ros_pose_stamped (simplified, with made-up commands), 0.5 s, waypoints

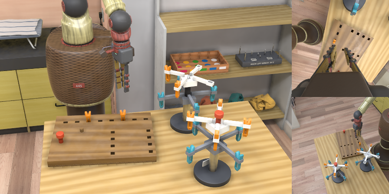R 584 239 232, 0 2 -100, 89 45 1, 30. Camera 1973 252 1059, -84 5 -54, 6 100 0
pose: {position: {x: 0.5843, y: 0.2391, z: 0.2320}, orientation: {x: -0.523, y: -0.852, z: -0.007, w: 0.005}}
gripper: {position: 0.0295}

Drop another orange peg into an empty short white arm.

pose: {position: {x: 0.5477, y: 0.0787, z: 0.1228}, orientation: {x: -0.696, y: -0.718, z: 0.000, w: 0.000}}
